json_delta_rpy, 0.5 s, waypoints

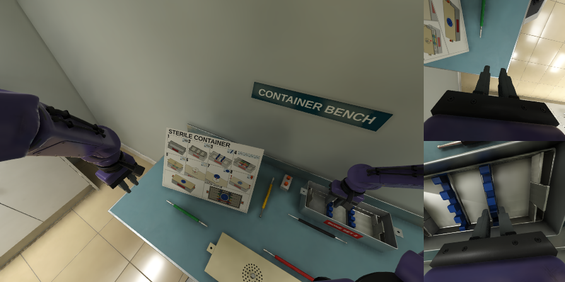R 368 -555 859, 0 0 -100, 56 83 0, 22. L 422 248 1043, 0 0 -100, -82 57 0, 22. Base. Camera 131 -8 1537, 69 -6 -72, -9 -100 0

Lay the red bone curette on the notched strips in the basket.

{"right": {"position": {"x": 3.8, "y": 20.7, "z": 105.6}, "rotation": {"roll": 0.0, "pitch": -0.1, "yaw": 7.6}}, "left": {"position": {"x": -0.2, "y": 0.5, "z": 0.0}}, "base": {"forward": -0.1, "left": 0.0, "turn_left": 0.0}}
